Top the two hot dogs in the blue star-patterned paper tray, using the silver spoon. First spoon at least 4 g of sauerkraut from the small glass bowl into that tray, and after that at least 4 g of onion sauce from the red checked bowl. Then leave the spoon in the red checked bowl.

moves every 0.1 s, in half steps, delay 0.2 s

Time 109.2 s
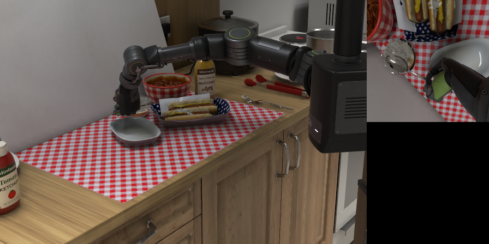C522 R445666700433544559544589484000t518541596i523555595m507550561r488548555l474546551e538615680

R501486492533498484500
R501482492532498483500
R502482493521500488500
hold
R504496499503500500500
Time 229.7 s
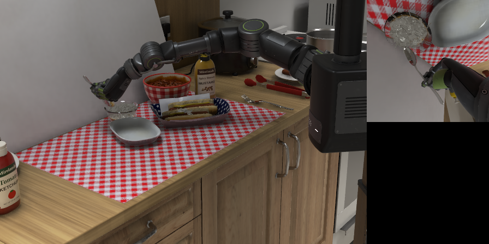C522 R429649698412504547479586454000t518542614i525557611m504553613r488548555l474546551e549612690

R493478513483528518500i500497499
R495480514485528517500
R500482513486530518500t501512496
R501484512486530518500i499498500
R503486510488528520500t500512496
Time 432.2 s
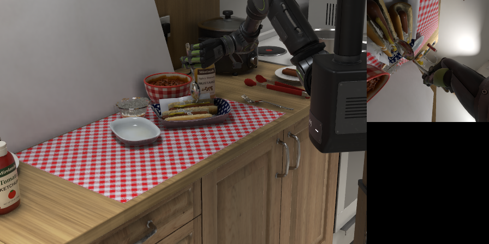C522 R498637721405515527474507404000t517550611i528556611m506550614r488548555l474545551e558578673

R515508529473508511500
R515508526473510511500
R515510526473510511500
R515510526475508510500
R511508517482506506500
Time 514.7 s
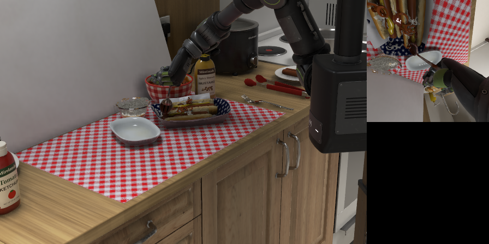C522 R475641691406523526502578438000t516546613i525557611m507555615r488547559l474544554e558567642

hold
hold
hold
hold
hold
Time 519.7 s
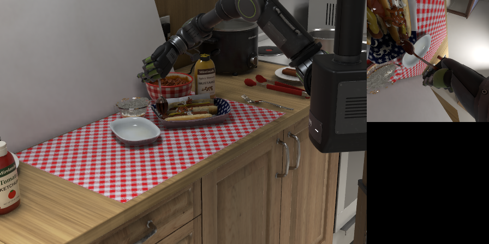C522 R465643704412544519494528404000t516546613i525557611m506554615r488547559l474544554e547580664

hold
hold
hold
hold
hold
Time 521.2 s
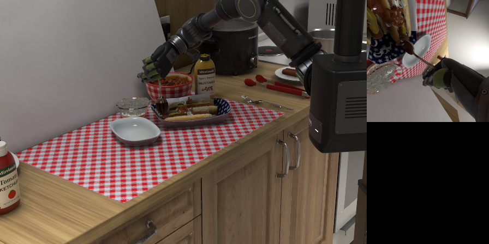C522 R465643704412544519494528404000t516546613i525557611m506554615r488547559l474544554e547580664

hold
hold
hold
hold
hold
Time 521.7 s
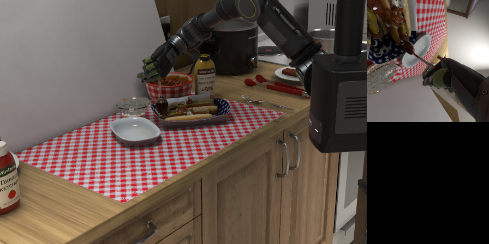C522 R465643704412544519494528404000t516546613i525557611m506554615r488547559l474544554e547580664

hold
hold
hold
hold
hold
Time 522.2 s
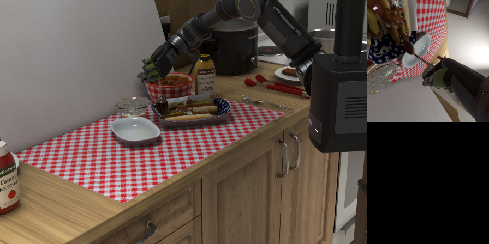C522 R465643704412544519494528404000t516546613i525557611m506554615r488547559l474544554e547580664

hold
hold
hold
hold
hold
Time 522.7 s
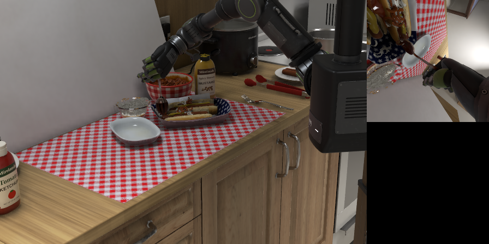C522 R465643704412544519494528404000t516546613i525557611m506554615r488547559l474544554e547580664

hold
R499490496
R498482494500502503500
R495478491
R495480491501500502500
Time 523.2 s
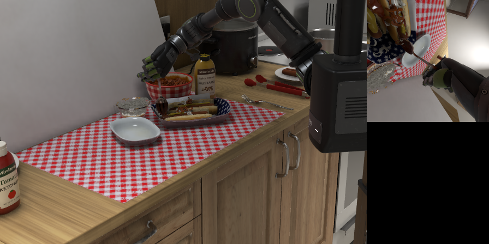C522 R465642704412543519494528404000t516546613i525557611m506554615r488547559l474544554e547580664

R495482494501498502500
R496484495
R498488497500500503500
R499488496
R499490496
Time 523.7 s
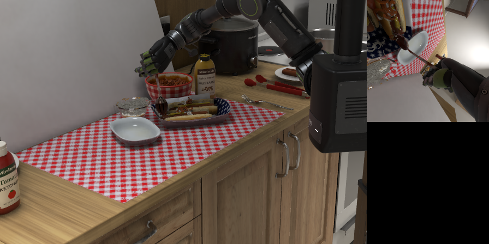C522 R464638703411542519493528404000t516546613i525557611m506554615r488547559l474544554e548579663

R499490496
R499492496
R499492496501500502500
R499490496
R499490496
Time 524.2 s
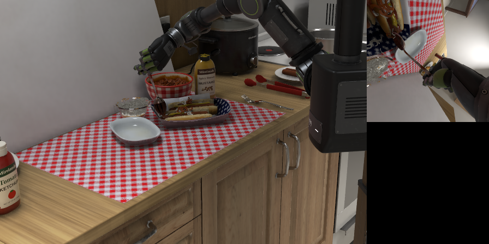C522 R463636702411541519493528404000t516546613i525557611m506554615r488547559l474544554e548578663

hold
hold
hold
hold
hold
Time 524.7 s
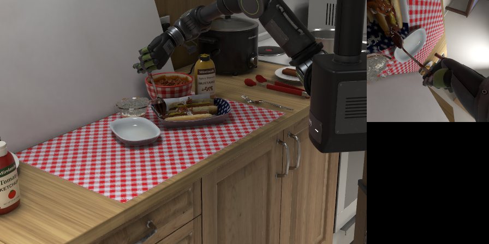C522 R463635702411541519493529404000t516546613i525557611m506554615r488547559l474544554e548578662

hold
hold
hold
hold
hold
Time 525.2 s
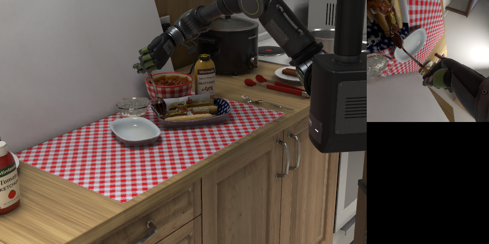C522 R463635702411541519493529404000t516546613i525557611m506554615r488547559l474544554e548578662

hold
hold
hold
hold
hold
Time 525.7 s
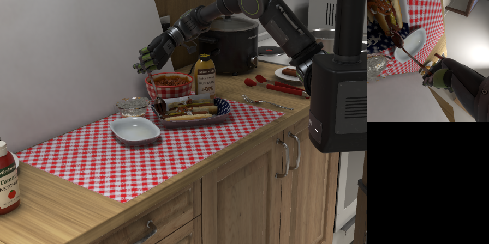C522 R463635702411541519493529404000t516546613i525557611m506554615r488547559l474544554e548578662

hold
hold
hold
hold
hold
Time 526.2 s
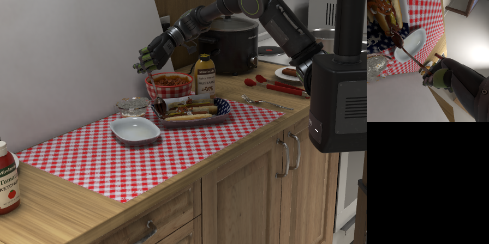C522 R463635702411541519493529404000t516546613i525557611m506554615r488547559l474544554e548578662

hold
hold
hold
hold
hold
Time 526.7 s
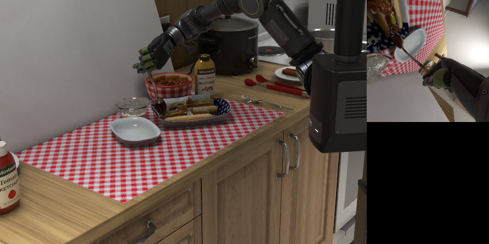C522 R463635702411541519493529404000t516546613i525557611m506554615r488547559l474544554e548578662

hold
hold
hold
hold
hold
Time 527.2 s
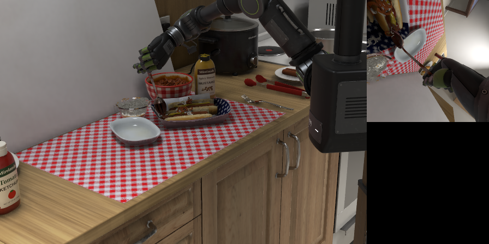C522 R463635702411541519493529404000t516546613i525557611m506554615r488547559l474544554e548578662

hold
hold
hold
hold
hold
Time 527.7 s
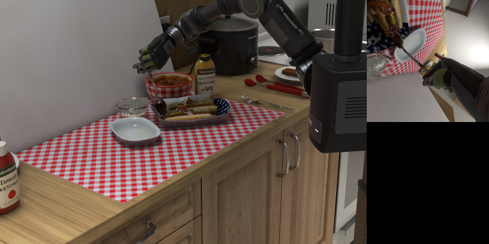C522 R463635702411541519493529404000t516546613i525557611m506554615r488547559l474544554e548578662

hold
hold
hold
hold
hold
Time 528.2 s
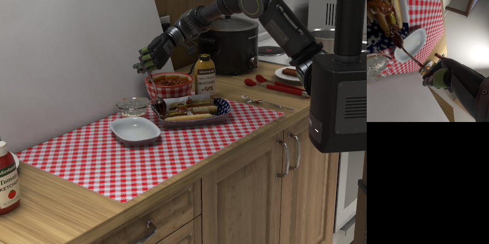C522 R463635702411541519493529404000t516546613i525557611m506554615r488547559l474544554e548578662

hold
hold
hold
hold
hold
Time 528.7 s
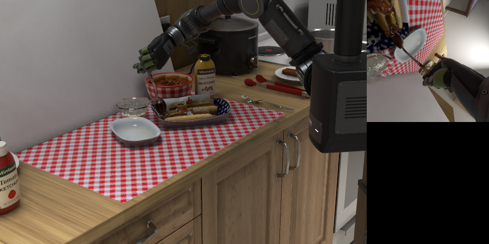C522 R463635702411541519493529404000t516546613i525557611m506554615r488547559l474544554e548578662

hold
hold
hold
hold
hold
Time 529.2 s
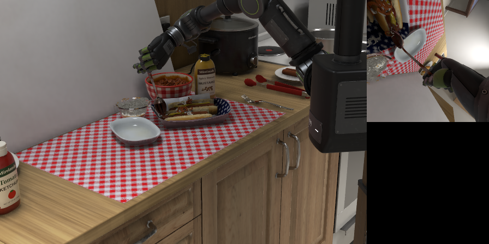C522 R463635702411541519493529404000t516546613i525557611m506554615r488547559l474544554e548578662

hold
hold
hold
hold
hold
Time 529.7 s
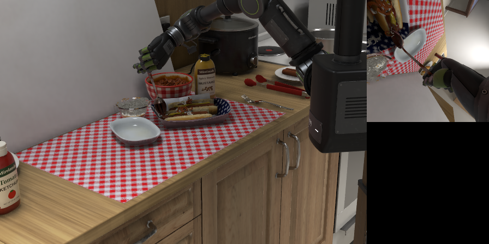C522 R463635702411541519493529404000t516546613i525557611m506554615r488547559l474544554e548578662

hold
hold
hold
hold
hold
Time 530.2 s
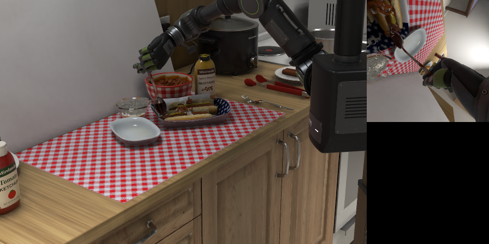C522 R463635702411541519493529404000t516546613i525557611m506554615r488547559l474544554e548578662

hold
hold
hold
hold
hold
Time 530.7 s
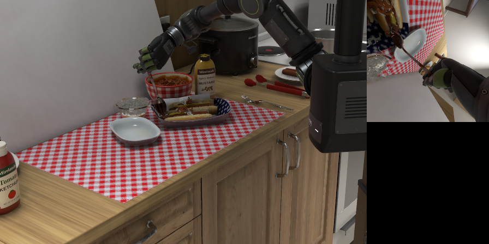C522 R463635702411541519493529404000t516546613i525557611m506554615r488547559l474544554e548578662

hold
hold
hold
hold
hold
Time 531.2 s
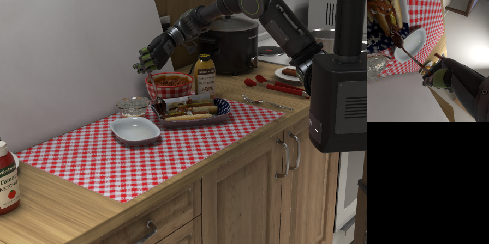C522 R463635702411541519493529404000t516546613i525557611m506554615r488547559l474544554e548578662

hold
hold
hold
hold
hold
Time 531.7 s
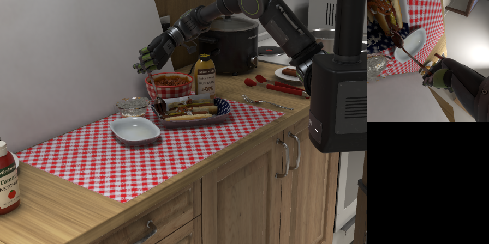C522 R463635702411541519493529404000t516546613i525557611m506554615r488547559l474544554e548578662

hold
R503498490505498509500
R505498484511494517500
R507500477515492519500
R509502475516492518500
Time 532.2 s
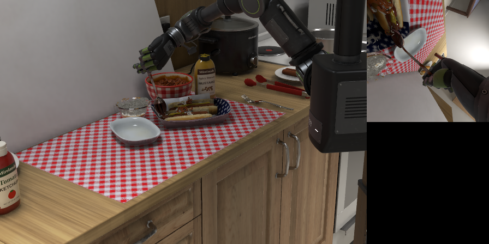C522 R463635701409537519492530405000t516546613i525557611m506554615r488547559l474544554e549577662

R510506474517492515500e509490488
R513512475518492514500
R516516475520494512500
R516518478519496511500
R512512486512496506500t500502499i500499500m500500499r500500501l500500501
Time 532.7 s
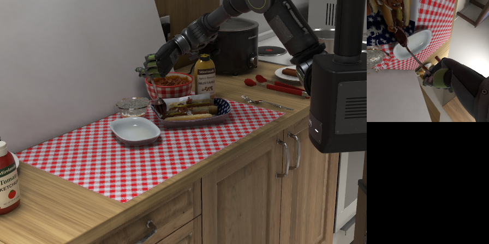C522 R465637695404521517494543410000t516546613i525557611m506554615r488547559l474544554e552574660

Rt500498500i500502500m501503499r500500502
Rt500495501i500503501m501505500r500501503l500500503
hold
R502498496m500503500r500499503l500500503
Rr500499502
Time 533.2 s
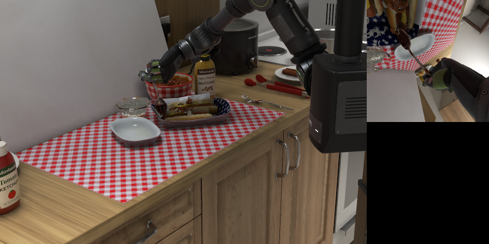C522 R466639693403516516494549413000t516543613i525558612m507558614r488547561l474544556e554573659

Rt500499500
hold
hold
hold
hold
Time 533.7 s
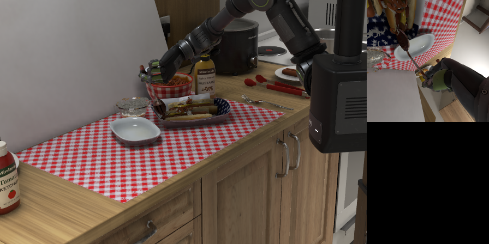C522 R467639693403516516494549413003t516541613i525560612m507560614r488546564l474544558e554573659

R493500511495502491500
R484504522491504482500
R482508529489506476500
R488514527489504476500
R500516520492502481500
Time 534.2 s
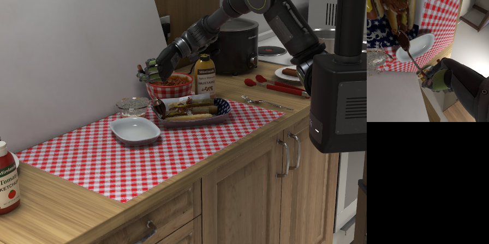C522 R465640696404524517496546411003t516540613i525560612m507560614r488546564l474544558e552574659

R508516514497502487500
R509510505
hold
hold
hold
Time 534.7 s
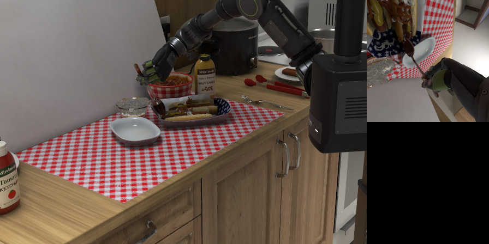C522 R465644700409537517500542409004t516540614i525560612m507560614r488546564l474544558e547578661

hold
hold
Rt500503500i500497499m500497500
Rt500505499i500496499m500495500
Ri500501500
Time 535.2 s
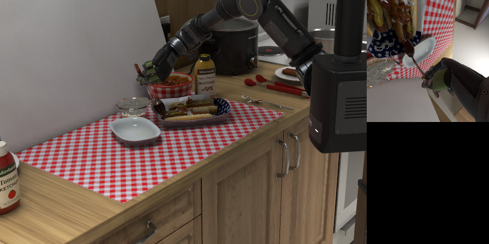C522 R465644700409537517500542409004t516540614i525560612m507560614r488546564l474544558e547578661

Ri500501500m500500499l500500499
Rt501506497i499497499m500500498r500500498l500500498
Rt502508497m500499498
R502498496498500501500i500497499r500500498l501500498
R502498493491504505500t501508498r500500498l501500498
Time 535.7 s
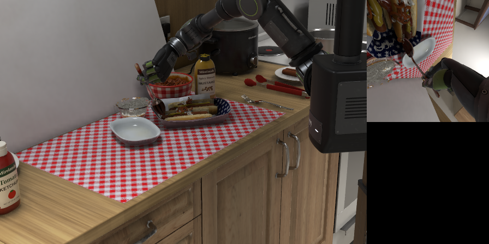C522 R465644700409537517500542409000t516542613i525558612m507556613r488546563l474544557e547578661

R504494489483508508500r500500498
R507488487483508511500r500500498l500500498
R511482484489508511500
R509472488496508508500m499498500r500500498l500500498
R505464494504506505500e511482479
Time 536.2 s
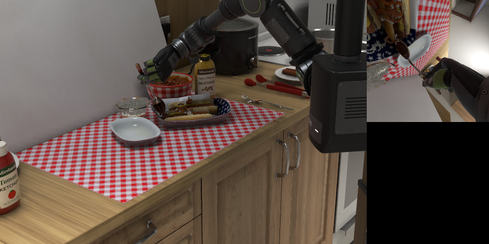C522 R465643698408534518494533406000t516543613i526557611m507556613r488546560l475544554e549577663

R503458500505506504500e507484477
R501462502504508502500t502507498i499498500m500497500r500500498l500500498
R501476502
hold
Rt501507497r500501498l500501499
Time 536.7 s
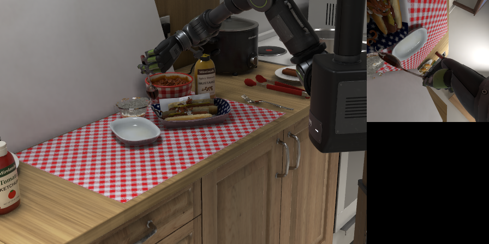C522 R466634698408530525486534407000t516545613i525557611m506555614r488546558l475544552e553573658

Ri500497499m500497498
hold
Rt501507498r500501499
hold
hold
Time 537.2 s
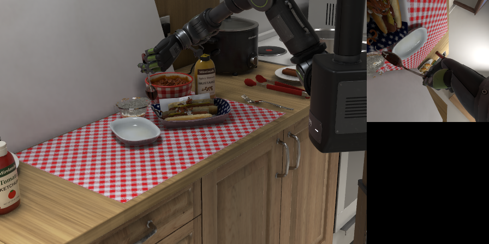C522 R466634698408530525486534407000t516546612i525557611m507555613r488547555l474545551e553572658

hold
Rm499498499
hold
hold
hold
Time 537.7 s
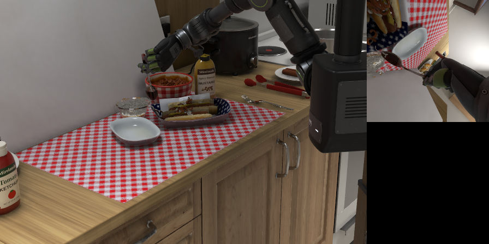C522 R466634698408530525486534407000t516546613i526557611m507555613r488548555l474545551e553572658

hold
hold
hold
hold
hold
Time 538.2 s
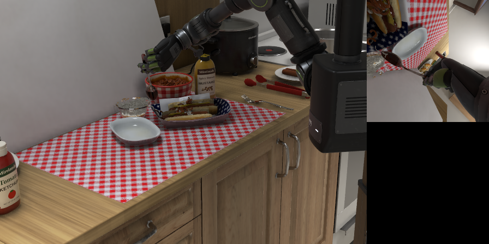C522 R466634698408530525486534407000t516546613i526557611m506555613r488548555l474545551e553572658

hold
hold
hold
hold
hold
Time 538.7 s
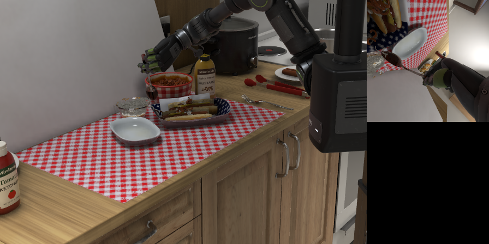C522 R466634698408530525486534407000t516546613i526557611m506555613r488548555l474545551e553572658

hold
hold
hold
hold
hold
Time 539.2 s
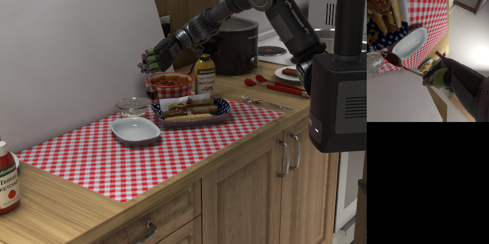C522 R466634698408530525486534407000t516546613i526557611m506555613r488548555l474545551e553572658

hold
hold
hold
hold
hold
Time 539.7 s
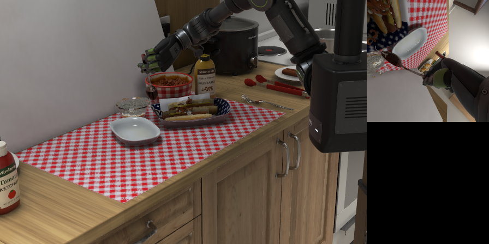C522 R466634698408530525486534407000t516546613i526557611m506555613r488548555l474545551e553572658

hold
hold
hold
hold
hold
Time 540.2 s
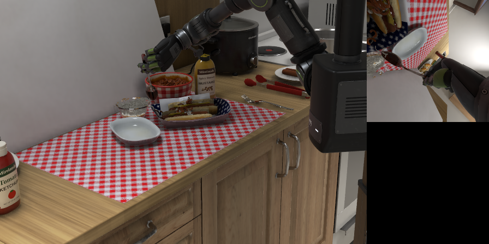C522 R466634698408530525486534407000t516546613i526557611m506555613r488548555l474545551e553572658

hold
hold
hold
hold
hold
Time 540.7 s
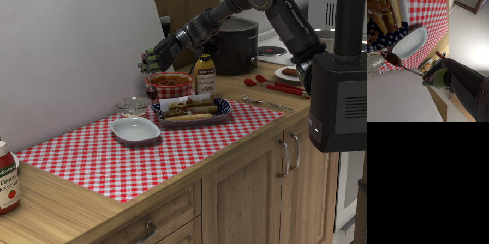C522 R466634698408530525486534407000t516546613i526557611m506555613r488548555l474545551e553572658

hold
hold
hold
hold
hold
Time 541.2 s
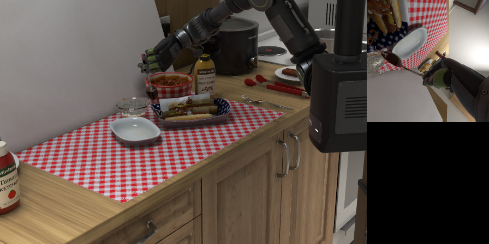C522 R466634698408530525486534407000t516546613i526557611m506555613r488548555l474545551e553572658

hold
hold
hold
hold
hold
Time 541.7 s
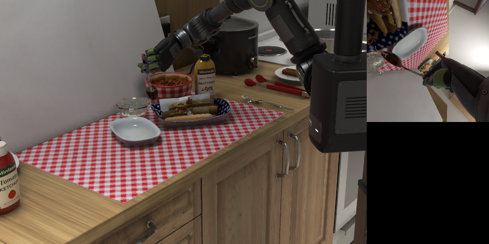C522 R466634698408530525486534407000t516546613i526557611m506555613r488548555l474545551e553572658

hold
hold
hold
hold
hold
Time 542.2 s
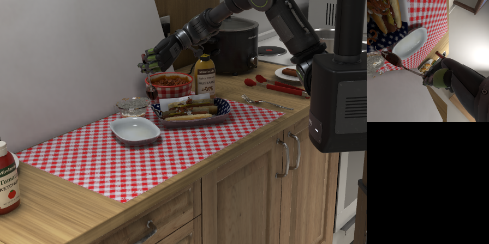C522 R466634698408530525486534407000t516546613i526557611m506555613r488548555l474545551e553572658

hold
hold
hold
hold
hold
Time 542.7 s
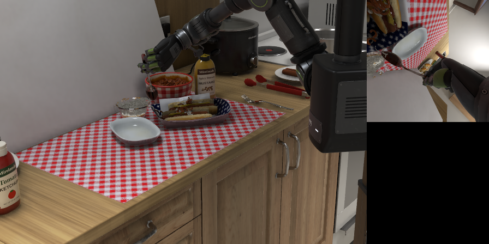C522 R466634698408530525486534407000t516546613i526557611m506555613r488548555l474545551e553572658

hold
hold
hold
hold
hold
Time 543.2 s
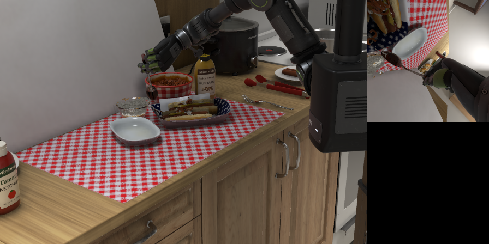C522 R466634698408530525486534407000t516546613i526557611m506555613r488548555l474545551e553572658

hold
hold
hold
hold
hold
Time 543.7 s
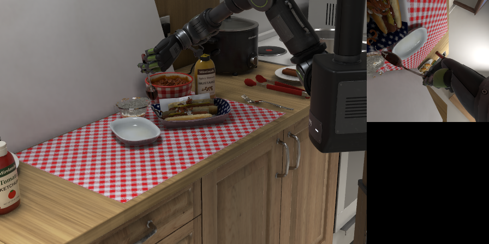C522 R466634698408530525486534407000t516546613i526557611m506555613r488548555l474545551e553572658

hold
hold
hold
hold
hold
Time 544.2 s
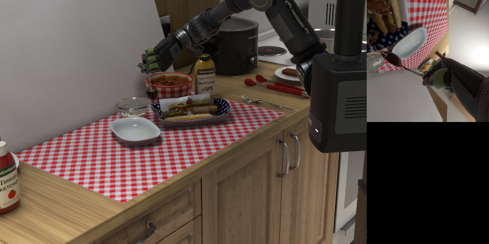C522 R466634698408530525486534407000t516546613i526557611m506555613r488548555l474545551e553572658

hold
hold
hold
hold
hold
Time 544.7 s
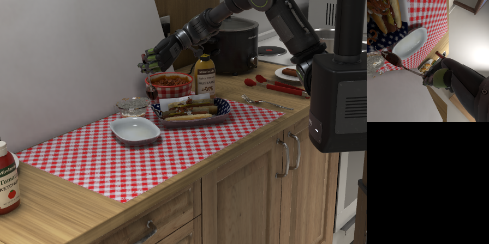C522 R466634698408530525486534407000t516546613i526557611m506555613r488548555l474545551e553572658

hold
hold
hold
hold
hold
